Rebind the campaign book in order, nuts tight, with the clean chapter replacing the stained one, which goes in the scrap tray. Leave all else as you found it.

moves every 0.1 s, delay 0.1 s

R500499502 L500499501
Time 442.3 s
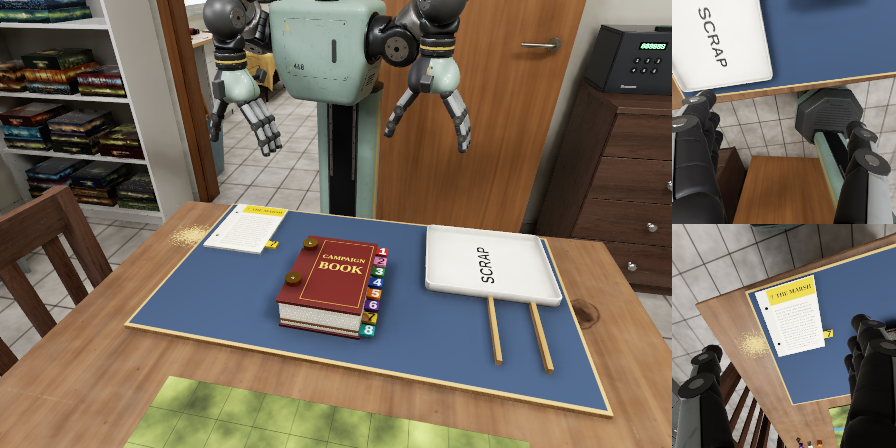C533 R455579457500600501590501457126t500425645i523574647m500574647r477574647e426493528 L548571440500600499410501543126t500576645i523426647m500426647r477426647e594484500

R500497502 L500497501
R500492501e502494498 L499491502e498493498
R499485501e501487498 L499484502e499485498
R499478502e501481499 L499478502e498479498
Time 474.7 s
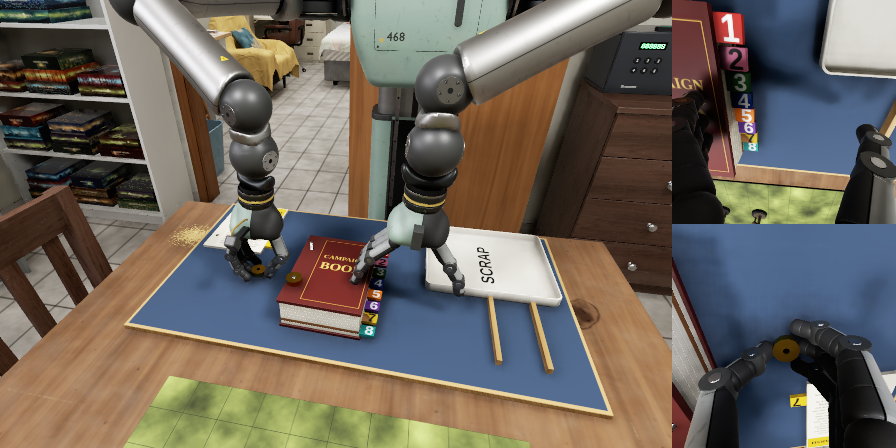C533 R468622402492600502403492524022t500482645i523515646m500521647r477513646e426510440 L533612379493600501597507476126t500584640i523417642m500417641r477417641e601503387

Rt500504499m500492498 Lm500508504
Ri500499500
Rm500494499
Rt500501500i500499500m500498500
Rt500499500i500501500m500501500 Li500509504
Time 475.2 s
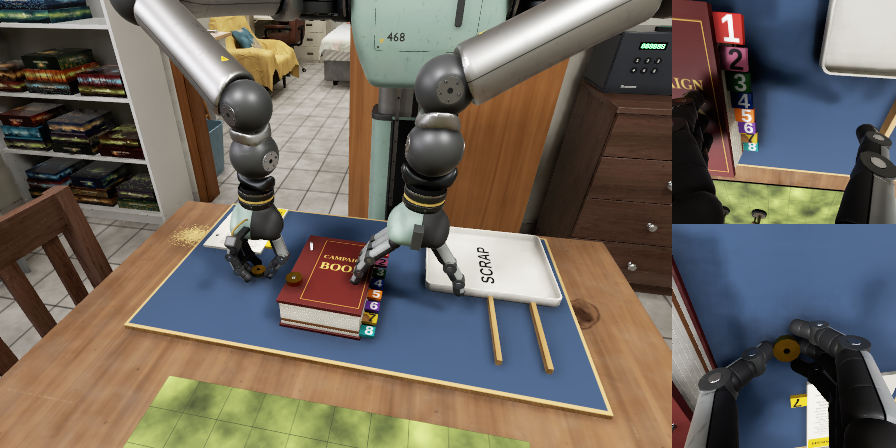C533 R468622402492600502403492524022t500482645i523515646m500522648r477513646e426510440 L533612379493600501597507476126t500584640i523417641m500417641r477417641e601503388

Ri500502500r500501500
R501499500t500498500m500500499r500502500
R501492500t500498500i500502500m500500499r500502500 Lm500509505
R501483500t500496500i500504500m500503499r500504500
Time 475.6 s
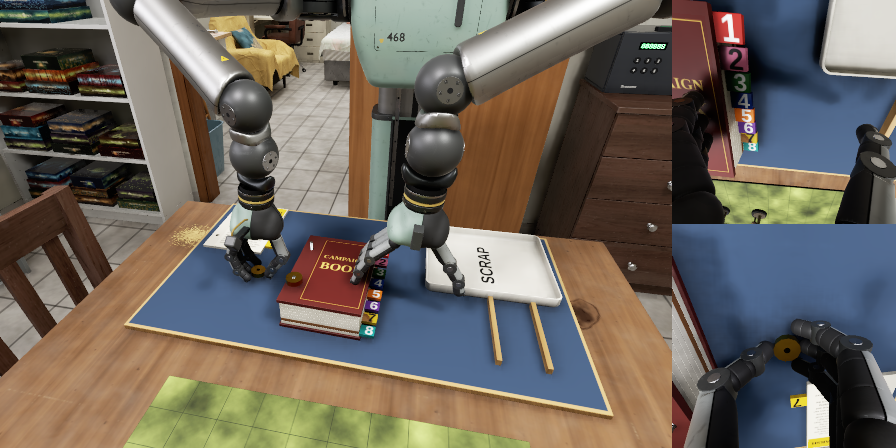C533 R468622402492600502403492524025t500481645i523516646m500523648r477514646e426510440 L533612379493600501597507476126t500584640i523417641m500417641r477417641e601503388

R501469501t500493500i500507500m500506500r500508500
R502459499500501500500t500490500i500510501m500508500r500512501 Lm500509504
R508458492500507500500t500489500i500512501m500509500r500513501
R516465482501514500500t500489500i500511501m500509500r500512501e515476486
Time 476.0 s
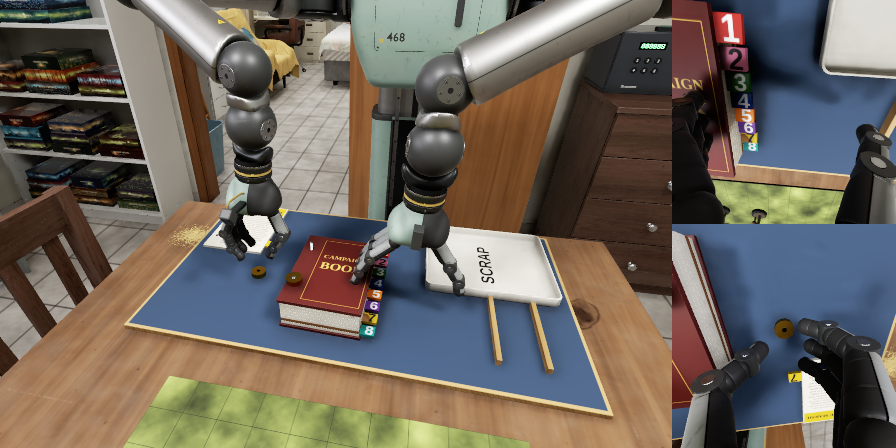C533 R468608402493600501404492526039t500473645i523524647m500529647r477524646e424504443 L533611379493600501597507476126t500584640i523417641m500417642r477417641e601503388

R526480469501523500500i500508500m500505500r500508500e530480470
R533494461501530500500e537494463
R532501462500529500500m500499500 L506511501
R526502469500524500500e531503474
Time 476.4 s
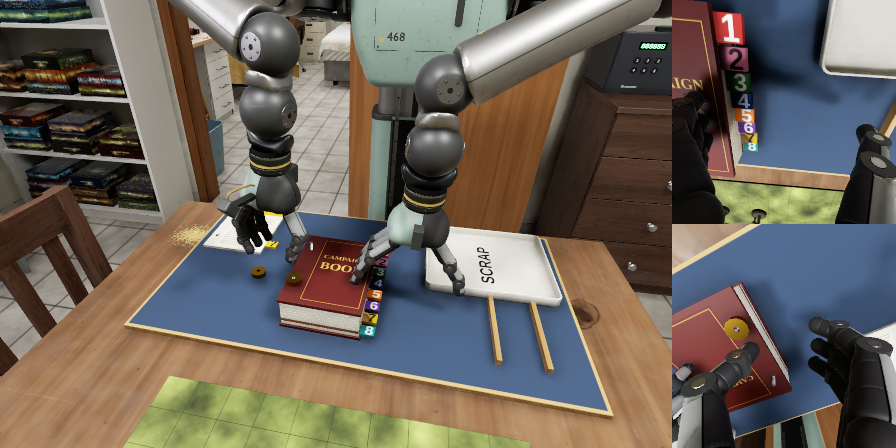C533 R478600390494600505416492554053t500465645i523533647m500535647r477533647e435497433 L533612379493600501597507477126t500584640i523417641m500417641r477417641e601503388

R519501478500518500500e527495481
R512500487499511500500
R506499494499505500500
hold
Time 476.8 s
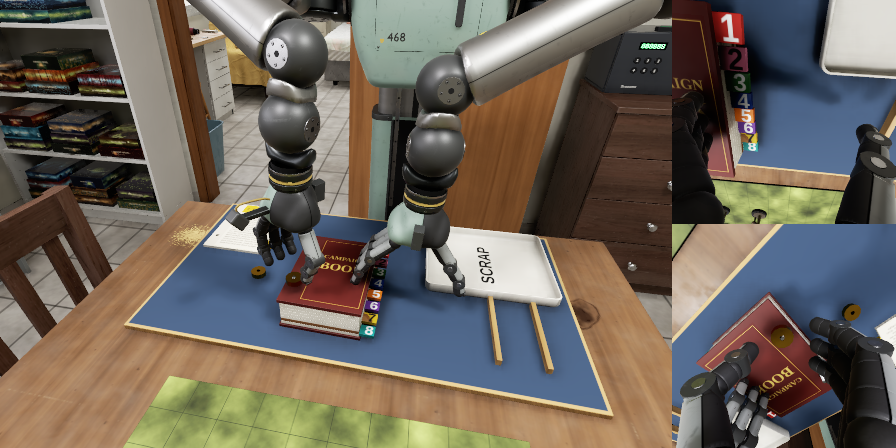C533 R487601380495600506435492575053t500464645i523534647m500535647r477534647e446496424 L533612379493600501597507476126t500584640i523417641m500417641r477417641e601503387

R500500500
R500500500500500500500
R500501500t500502500i500498500m500498500r500498500 Lr500509505
R501506499499500501500t500506500i500494500m500494500r500495500
R501512499498500501500t500509500i500491500m500491500r500492500 Lr500509505
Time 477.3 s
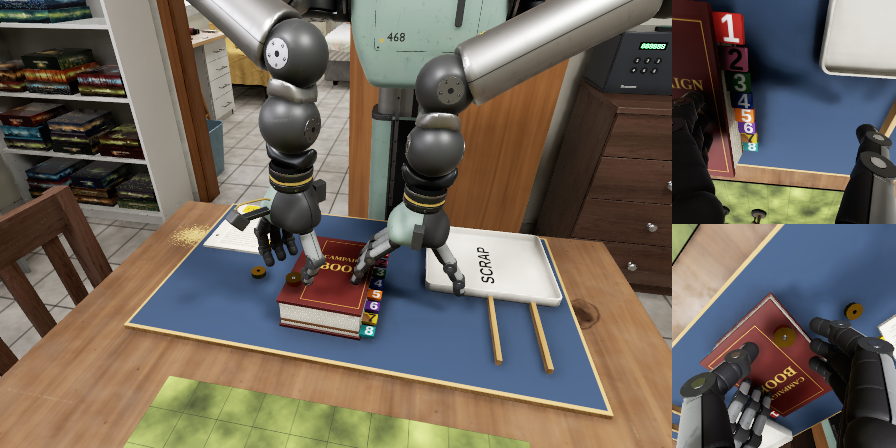C533 R487601379495600506436492576052t500464645i523534647m500534647r477533647e446496424 L533612379493600501597507477126t500584640i523417641m500417641r477417641e601503388

R501515500t500511500i500489500m500489500r500489500
R500514500t500512500i500489500m500489500r500488500
R500508500t500506499i500499499m500496499r500496500
Rt500509497i500496498m500495498r500497499
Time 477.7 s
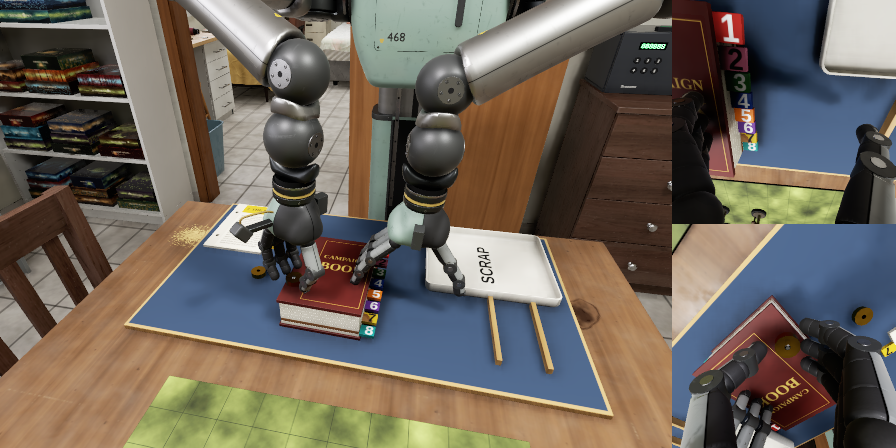C533 R487607379494600505436493576031t500475645i523523647m500524647r477523647e447500423 L533612379493600501597507477126t500584640i523417641m500417641r477417642e601503388

R501501500t500519492i500491497m500488496r500493497 Lr500509504
Rt500529485i500484495m500482494r500486495 Lm500509504
Ri500486495r500487495
R500499501500496500500t500520489i500492497m500480493r500493497
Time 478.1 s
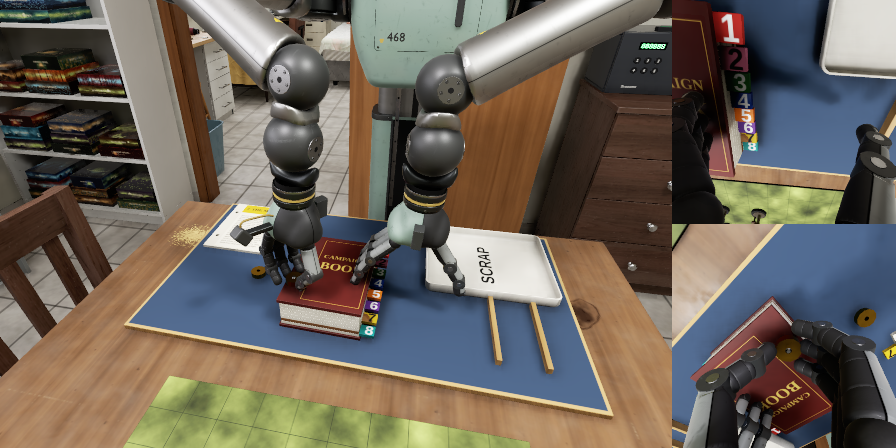C533 R487608379494600504436493576021t500485642i523514644m500523647r477514644e447500423 L533612379493600501597507477126t500584640i523417641m500417641r477417642e601503388

R500499502500477500500t500521488i500496499m500476492r500496499 Lr500510504
R500499503500456500500r500499500 Li500509504
R500499504500446500500t500523488i500495499m500471490r500495499
R499499504499444500500t500522489
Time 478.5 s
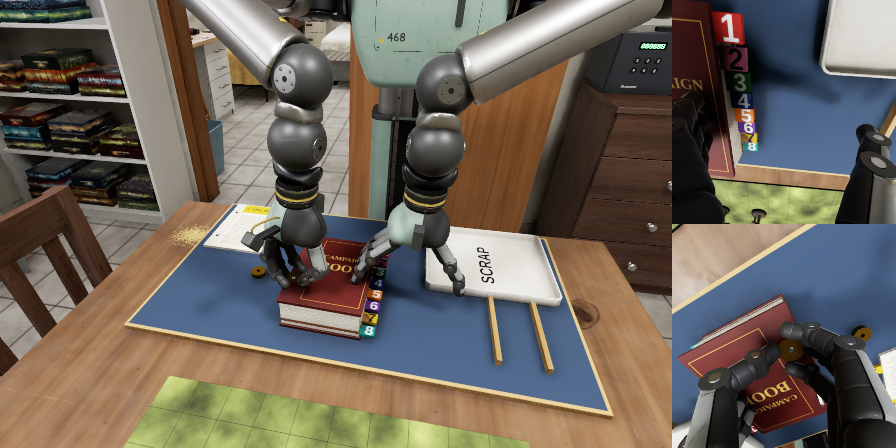C533 R488608379494600503420493559020t500488641i523505641m500525647r477507641e448498423 L533612379493600501597507477126t500584640i523417641m500417641r477417641e601503388

R498500503499445500500t500521490 Lr500510504
R496500502500448501500t500517492i500500501r500499501e495495504
R496501501500467501500t500513495i500502502m500476493r500502502e495501503 Lm500510504
Rt500509497i500504502m500478493r500504502
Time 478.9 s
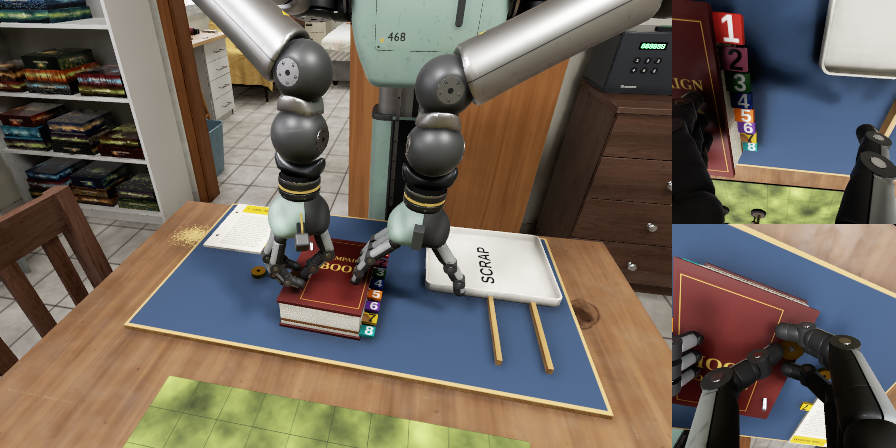C533 R489607380494600497402494481018t500490640i523501640m500526648r477503640e447494424 L533612379493600501597507477126t500584640i523417641m500417641r477417641e601503388

Ri500504502m500481495r500504502
Rt500503500i500505502m500484496r500506502
R500500500500500500500t500500502i500506503m500486497r500506503
hold
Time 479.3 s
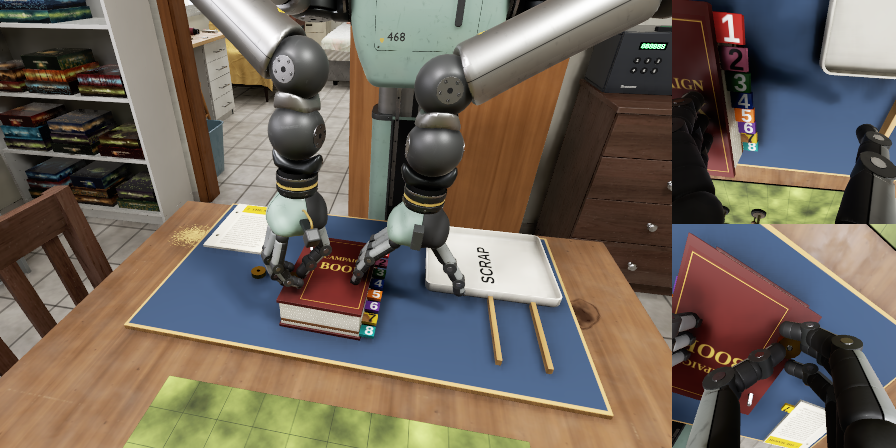C533 R488606380495600496407494463014t500492640i523506643m500524648r477507643e446494425 L533612379493600501597507477126t500584640i523417641m500417641r477417641e601503388

Rt500501500i500502501r500502501
Rt500502500r500499500
hold
R501500500
hold
Lm500508505r500509505
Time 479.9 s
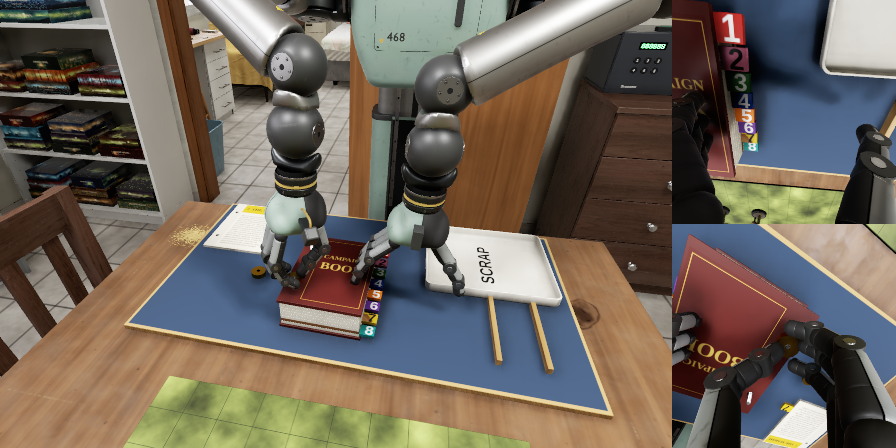C533 R488606380495600496407494463013t500491642i523510645m500522648r477510645e445494425 L533612379493600501597507477126t500584640i523417641m500418641r477417641e601503388

Rt500499500i500501501m500491498r500502501
Rm500494499
Rt500500501i500501500m500498500r500501500
Rt500500501i500499499m500501500r500499499 Lm500509504
Rt500499500i500500499r500500499 Lr500509504
Rt500498500i500501500r500501500
Rt500497500i500502500m500500499r500502500 Lm500509504
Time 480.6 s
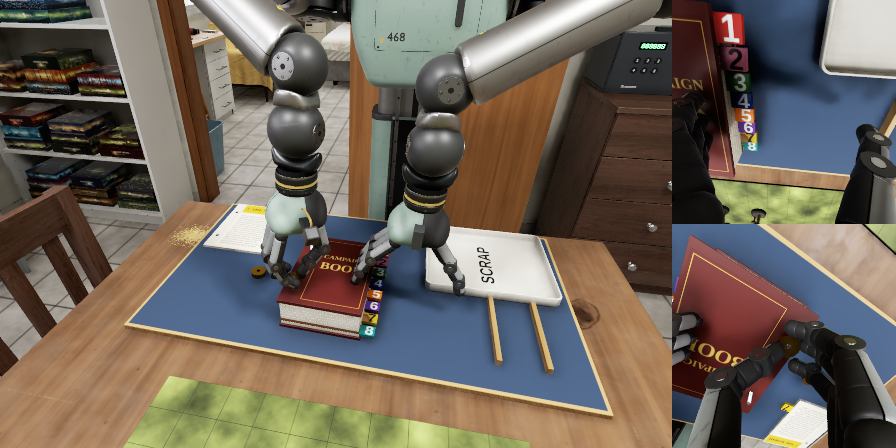C533 R488606380495600495407493463015t500491642i523510645m500524649r477511645e445493425 L533612379493600501597507477126t500584640i523417641m500417642r477417642e601503388

Rt500495500i500504500m500502499r500503500
Rt500488502i500509501m500505499r500508501
Rt500480503i500512502m500508499r500512502 Li500508505
Rt500476503i500513502m500507499r500513502
Rt500487502m500503499
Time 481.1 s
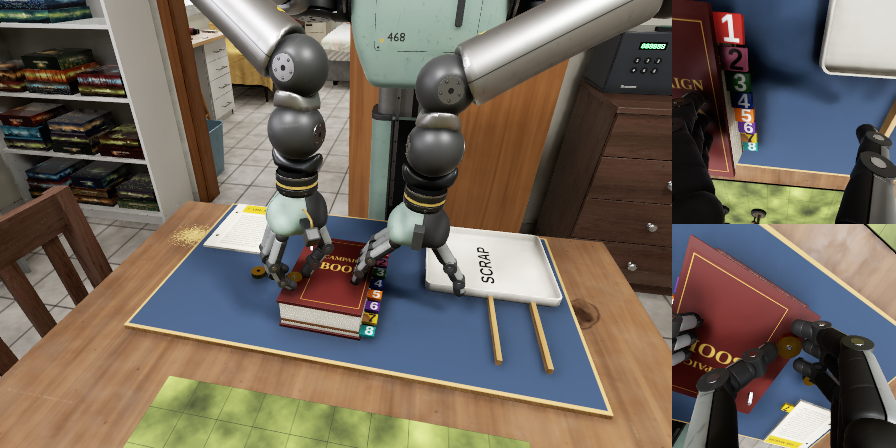C533 R488606380495600496407494463029t500482643i523518646m500528647r477518646e445494425 L533612379493600501597507477126t500584640i523417641m500417641r477417641e601503388

Rt500496501i500506500m500499500r500506500 Li500509504
R499500500m500497500
R493501498m500497500
R487503497500500501500
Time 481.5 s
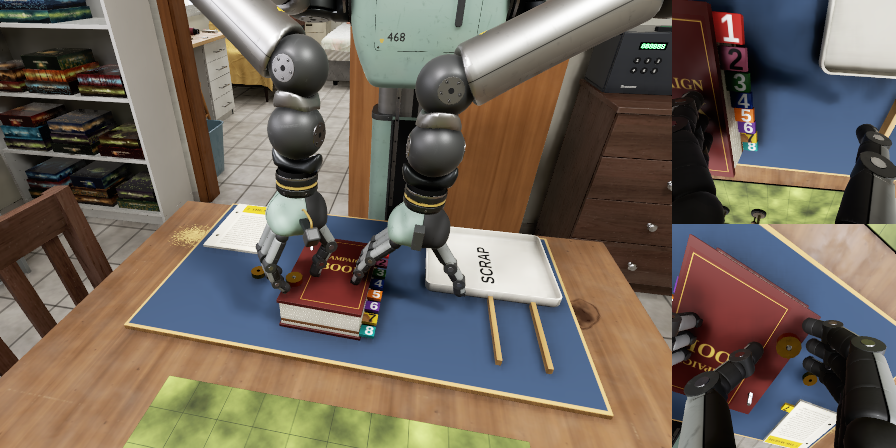C533 R488606380495600496407494463043t500470645i523527647m500530647r477527647e445494425 L533612379493600501597507477126t500584640i523417642m500417641r477417641e601503387

R482502504500503501500
R480500511500505500500 Lm500510504
R476500506500506500500 Lm500510503r500510504
R476500495500507500500t500505499 Li500509504
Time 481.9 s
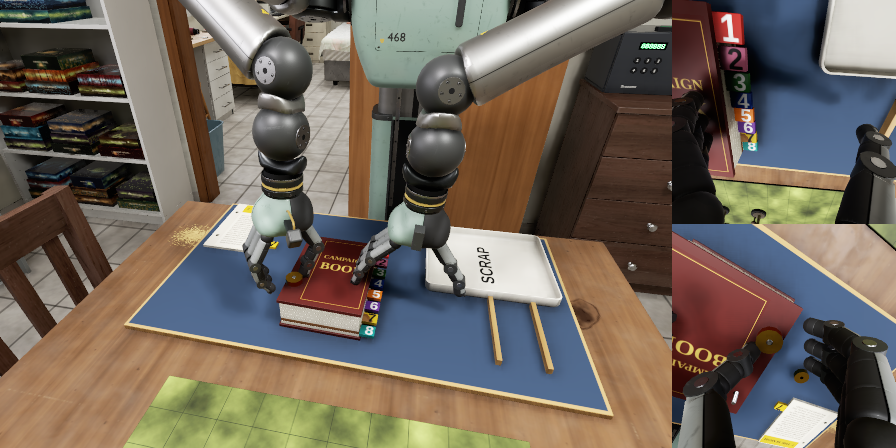C533 R481607381494600496406493466045t500466646i523528646m500528647r477528647e441494428 L533612379493600501597507477126t500584640i523417641m500417641r477417641e601503388

R483500483500508500500t500507499
R495499475499508500500t500508498
R512499477499507500500t500505499 Li500508503m500508504
R521500487500507501500t500501500 Lr500508503
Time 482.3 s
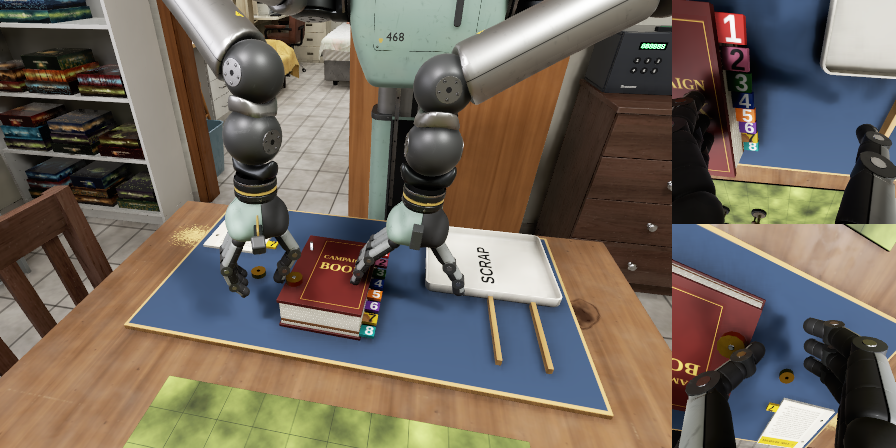C533 R474607378494600497403494475040t500471645i523528646m500528647r477528647e440495429 L533611379494600501597506477126t500584640i523418642m500418641r477418642e601503388

R523499501500507500500t500498501 Lm500508504
R521499513500507500500t500497501 Lr500509504
R511499522500507500500t500496501 Lm500509505
R500500528501506500500t500496501
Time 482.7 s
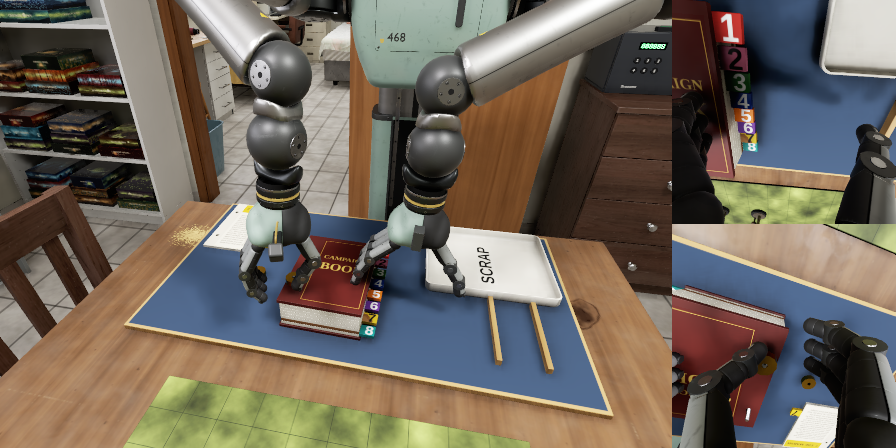C533 R483607375494600497401493487038t500473645i523528646m500528647r477528647e445496425 L533612379493600501597507477126t500584640i523417641m500417641r477417641e601503387

R487501524501506500500
R479501514500507501500 Li500509505r500510505
R477500500500507501500t500504499
R479500489500507500500t500506499
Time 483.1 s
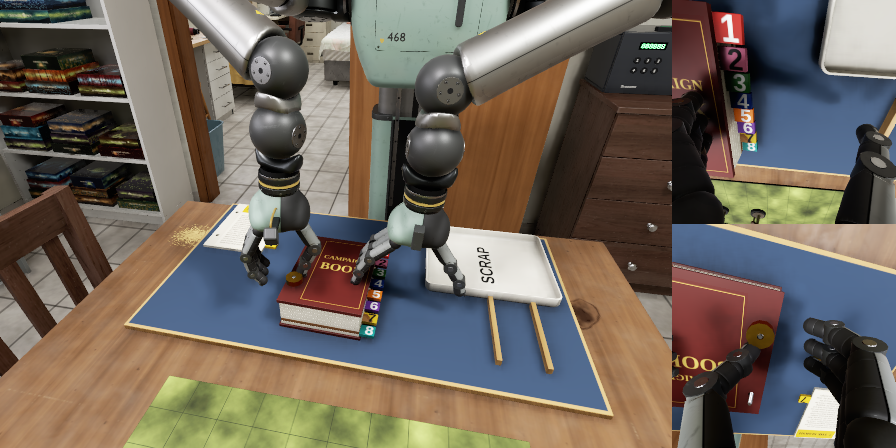C533 R480607384494600498400493496046t500465646i523528646m500528647r477528647e439496429 L533612379494600501597506477126t500584640i523417641m500417641r477417641e601503388

R489499478499507500500t500507498
R502499473499508500500 Lr500509505
R516500482500508500500e519501485
R522500493500508500500
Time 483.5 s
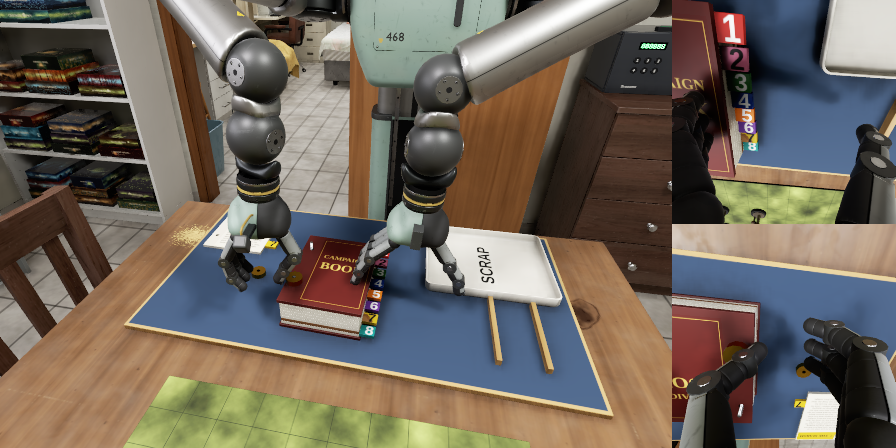C533 R475607378493600499400494506037t500474644i523528646m500528647r477528647e440498429 L533611379494600501597506477126t500584640i523417642m500417642r477417641e601503388

R522499507499507500500t500496501
R518500518500506500500t500494502
R508500526501506500500t500494502
R495501528501506501500
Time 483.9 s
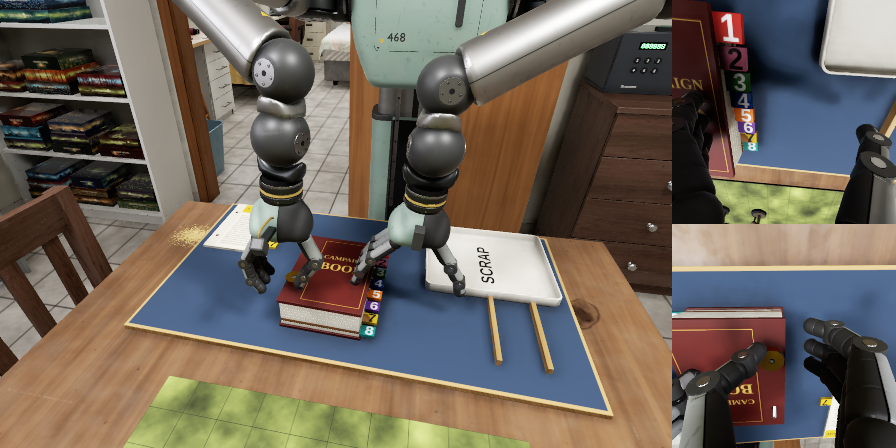C533 R484607378494600499402494517040t500471644i523528646m500528647r477528647e444497425 L533612379493600501597507477126t500584640i523417641m500417641r477417641e602503387

R483500519500506501500
R477500508500507500500 Lr500510504
R478500494500507500500t500505499
R482500482500508500500t500506499 Li500510504
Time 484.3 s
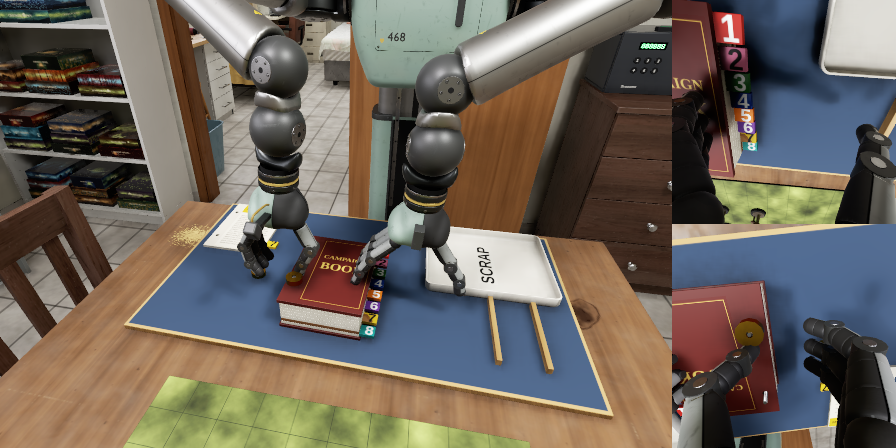C533 R480607386493600500403493525046t500465646i523528646m500528647r477528647e438498430 L533612379493600500597507477126t500584640i523417641m500417641r477417642e601503388

R495499474499508500500t500504500
R510500477499508500500
R520500488500507501500t500497501 Li500508504
R524499500500507501500t500495501
